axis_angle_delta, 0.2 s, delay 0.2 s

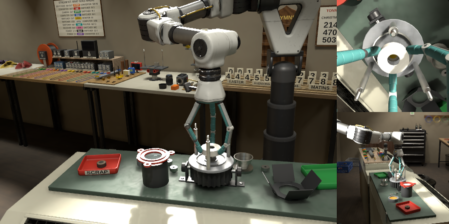R 549 -325 970, 0 0 -100, -37 93 0, 50, tips 0 -30 199, 28 16 199, -28 16 199. Base. Camera 1385 -335 1364, -94 -12 -32, -11 99 -5

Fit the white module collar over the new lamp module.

position: 0.1 0.0 -2.2; gripper: 3.6; thumb: 0.0 1.2 -0.3; index: -1.6 -1.0 -0.4; middle: 1.7 -1.0 -0.4
base: 0.0 0.0 0.0
